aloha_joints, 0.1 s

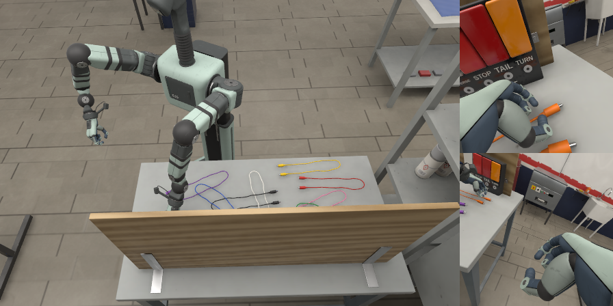R joints 129 17 -44 121 -68 -1 -39, 404 -290 154, -11 41 -91, 97 26 0, 10, tips 14 24 91, 15 55 92, 5 37 63, -9 34 56. L joints 106 -1 10 96 16 37 55, 579 152 20, 33 -40 -85, -77 -64 1, 10, tips 15 -24 91, 15 -55 92, 5 -36 62, -9 -34 56. Torso joints 824. Base. Camera 866 684 1247, -50 -31 -81, -49 87 -3
[1.842, -0.022, 0.178, 1.682, 0.287, 0.649, 0.959, 0.12, 0.015, -0.024, 0.091, 0.015, -0.055, 0.092, 0.005, -0.036, 0.062, -0.009, -0.034, 0.056, 2.257, 0.302, -0.776, 2.105, -1.180, -0.024, -0.687, 0.12, 0.014, 0.024, 0.091, 0.015, 0.055, 0.092, 0.005, 0.037, 0.063, -0.009, 0.034, 0.056, 0.824, 0.000, 0.000, 0.000]

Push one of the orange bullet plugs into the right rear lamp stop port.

[1.832, -0.028, 0.170, 1.657, 0.263, 0.636, 0.936, 0.12, 0.014, -0.023, 0.090, 0.015, -0.055, 0.091, 0.005, -0.036, 0.063, -0.009, -0.034, 0.056, 2.258, 0.302, -0.776, 2.106, -1.180, -0.024, -0.688, 0.12, 0.014, 0.023, 0.090, 0.015, 0.055, 0.092, 0.005, 0.036, 0.063, -0.009, 0.034, 0.056, 0.824, 0.000, 0.000, 0.000]
